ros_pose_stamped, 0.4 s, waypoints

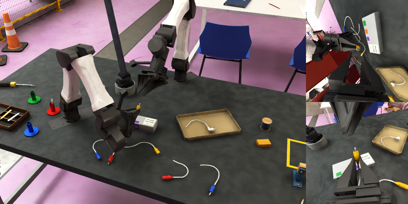R 286 -97 954, -28 87 -40, 92 36 14, 13. L 252 -54 1007, 38 -60 -71, 3 77 -64, 30. Camera 1115 -555 1680, -68 44 -59, 54 84 0
right_pose: {position: {x: 0.2857, y: -0.0972, z: 0.9541}, orientation: {x: -0.440, y: -0.710, z: -0.356, w: 0.418}}
right_gripper: {position: 0.0126}
left_pose: {position: {x: 0.2515, y: -0.0543, z: 1.0066}, orientation: {x: -0.050, y: 0.922, z: -0.334, w: 0.187}}
left_gripper: {position: 0.0295}

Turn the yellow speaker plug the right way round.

right_gripper: {position: 0.0026}
left_pose: {position: {x: 0.2737, y: -0.0766, z: 0.9697}, orientation: {x: -0.038, y: 0.923, z: -0.344, w: 0.167}}
left_gripper: {position: 0.0293}
